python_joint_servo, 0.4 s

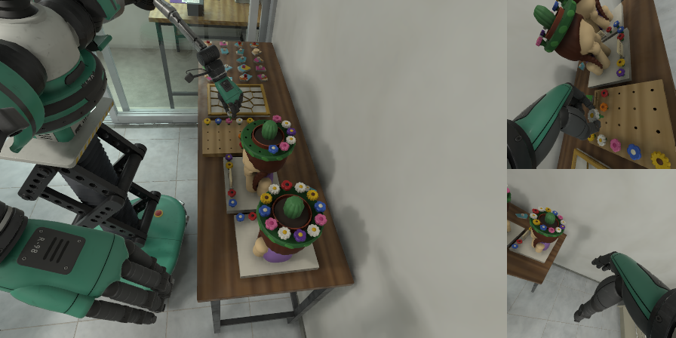R joints 2 71 47 114 79 -103 10, 367 -461 454, 0 0 -100, 100 0 0, 96, tips 15 -12 123, 21 106 124, 4 106 125, -13 107 122, -28 104 102. L joints 64 80 -85 119 63 -34 -1, 437 265 136, 14 13 -98, -70 72 0, 11, tips 15 -28 124, 16 -64 125, 7 -44 70, -10 -40 61, -21 -40 55. Torso joints 316. Base. Camera 510 -557 814, 4 63 -77, 99 6 10
right.servo_j([0.041, 1.242, 0.817, 1.991, 1.384, -1.789, 0.177])
right.gripper.move(0.096)
right.move_thumb(0.015, -0.012, 0.123)
right.move_index(0.021, 0.106, 0.124)
right.move_middle(0.004, 0.106, 0.125)
right.move_ring(-0.013, 0.107, 0.122)
right.move_little(-0.028, 0.104, 0.102)
left.servo_j([1.117, 1.403, -1.486, 2.074, 1.093, -0.590, -0.026])
left.gripper.move(0.011)
left.move_thumb(0.015, -0.028, 0.124)
left.move_index(0.016, -0.064, 0.125)
left.move_middle(0.007, -0.044, 0.070)
left.move_ring(-0.010, -0.040, 0.061)
left.move_little(-0.021, -0.040, 0.055)
torso.move(0.316)
base.move(0.000, 0.000, 0.000)

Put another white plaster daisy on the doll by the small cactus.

left.servo_j([1.265, 1.314, -1.358, 2.064, 1.508, -0.824, -0.439])
left.gripper.move(0.000)
left.move_thumb(0.016, -0.040, 0.120)
left.move_index(0.017, -0.052, 0.121)
left.move_middle(0.007, -0.044, 0.065)
left.move_ring(-0.010, -0.040, 0.058)
left.move_little(-0.021, -0.040, 0.053)
